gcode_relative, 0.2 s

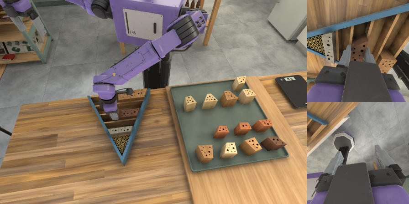R 388 -413 351, 0 0 -100, 0 -100 0, 94. L 540 -9 90, 0 0 -100, -90 -44 0, 38. Base. Camera 875 287 787, -53 -17 -83, -30 95 0

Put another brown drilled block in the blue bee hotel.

T2 G91 G1 X0.2 Y-0.3 Z-8.3 A0.0 B0.0 C0.0 S28.1
